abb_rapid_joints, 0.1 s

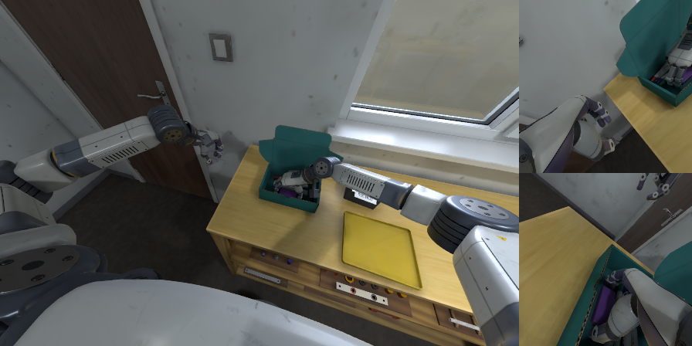R joints 70 20 -95 74 100 -43 -42, 554 26 18, 0 1 -100, 9 100 1, 81, tips 14 -1 124, 24 95 125, 6 95 126, -10 41 62, -22 40 55. L joints 49 73 -50 120 60 -65 36, 513 313 191, 0 0 -100, -99 17 0, 26, tips 15 -26 124, 23 -67 125, 6 -68 125, -10 -40 66, -22 -39 59. Torso joints 720. Base. Camera 125 22 629, 63 19 -75, 29 -96 0
T_ROB_R: MoveAbsJ [70.2,20.3,-95.2,73.9,100.2,-42.7,-42.4], vmax, fine, tool0;
T_ROB_R: g_MoveTo 81.2;
T_ROB_R: Set_thumb [14.4,-1.0,124.3];
T_ROB_R: Set_index [24.0,95.1,125.4];
T_ROB_R: Set_middle [6.2,95.2,125.6];
T_ROB_R: Set_ring [-10.0,40.7,61.5];
T_ROB_R: Set_little [-21.8,39.7,55.2];
T_ROB_L: MoveAbsJ [49.0,73.0,-49.6,119.9,60.0,-65.2,36.1], vmax, fine, tool0;
T_ROB_L: g_MoveTo 26.5;
T_ROB_L: Set_thumb [14.9,-26.1,124.0];
T_ROB_L: Set_index [23.3,-67.4,125.0];
T_ROB_L: Set_middle [5.9,-67.7,125.0];
T_ROB_L: Set_ring [-9.9,-39.9,66.5];
T_ROB_L: Set_little [-21.6,-38.8,59.3];
Set_torso [720.0];
Set_base [0.0,0.0,0.0];

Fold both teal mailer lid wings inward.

T_ROB_R: MoveAbsJ [73.3,21.9,-94.4,77.8,99.7,-44.8,-38.7], vmax, fine, tool0;
T_ROB_R: g_MoveTo 80.1;
T_ROB_R: Set_thumb [13.7,-0.7,124.3];
T_ROB_R: Set_index [24.0,94.1,125.3];
T_ROB_R: Set_middle [6.1,94.0,125.5];
T_ROB_R: Set_ring [-10.0,40.8,63.5];
T_ROB_R: Set_little [-20.8,38.7,59.2];
T_ROB_L: MoveAbsJ [49.0,73.1,-49.6,120.0,60.0,-65.2,36.1], vmax, fine, tool0;
T_ROB_L: g_MoveTo 26.3;
T_ROB_L: Set_thumb [15.1,-26.9,124.0];
T_ROB_L: Set_index [23.3,-66.6,125.0];
T_ROB_L: Set_middle [5.8,-67.8,124.9];
T_ROB_L: Set_ring [-9.9,-39.9,66.6];
T_ROB_L: Set_little [-21.4,-38.8,59.6];
